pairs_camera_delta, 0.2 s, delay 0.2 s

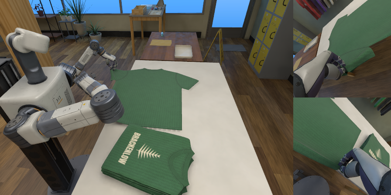R -236 76 987, -13 78 61, 99 14 3, 0, tips 10 47 121, 21 54 124, 4 60 125, -12 53 122, -28 55 109. L -278 -233 1390, 3 80 60, -100 4 0, 0, tips 16 -47 122, 22 -58 126, 3 -54 124, -12 -51 122, -28 -53 109. Base. Camera 711, -3 -80 -60

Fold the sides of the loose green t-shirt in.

R: position x=+1 y=+0 z=-1 rotation rx=+0.3 ry=-1.2 rz=+1.6 thumb thumb_x=+10 thumb_y=+31 thumb_z=-19 index index_x=-1 index_y=-18 index_z=-9 middle middle_x=+1 middle_y=-13 middle_z=-5 ring ring_x=+0 ring_y=+0 ring_z=+0 little little_x=+0 little_y=+1 little_z=+0 | L: position x=+8 y=-11 z=-9 rotation rx=-0.3 ry=-0.2 rz=+0.3 thumb thumb_x=+5 thumb_y=-32 thumb_z=-20 index index_x=-3 index_y=+23 index_z=-11 middle middle_x=+1 middle_y=+8 middle_z=-5 ring ring_x=+0 ring_y=-1 ring_z=+0 little little_x=+0 little_y=+0 little_z=+0 | base forward=+0 left=+0 turn_left=+0.0
